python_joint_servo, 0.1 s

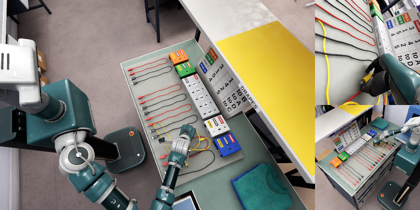R joints 55 64 -78 111 57 -39 -5, 512 -182 847, 21 -13 -97, 58 81 1, 18, tips 12 23 125, 15 70 125, 6 44 74, -10 40 66, -21 39 60. Torso joints 705. Base. Camera 335 -294 1723, 9 37 -92, 93 -36 -5
arm.servo_j([0.966, 1.124, -1.360, 1.943, 1.000, -0.677, -0.085])
arm.gripper.move(0.018)
arm.move_thumb(0.012, 0.023, 0.125)
arm.move_index(0.015, 0.070, 0.125)
arm.move_middle(0.006, 0.044, 0.074)
arm.move_ring(-0.010, 0.040, 0.066)
arm.move_little(-0.021, 0.039, 0.060)
torso.move(0.705)
base.move(0.000, 0.000, 0.000)

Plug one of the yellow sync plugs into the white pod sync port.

arm.servo_j([0.972, 1.122, -1.372, 1.938, 1.003, -0.666, -0.086])
arm.gripper.move(0.003)
arm.move_thumb(0.015, 0.038, 0.122)
arm.move_index(0.016, 0.064, 0.123)
arm.move_middle(0.006, 0.044, 0.072)
arm.move_ring(-0.010, 0.040, 0.064)
arm.move_little(-0.021, 0.039, 0.058)
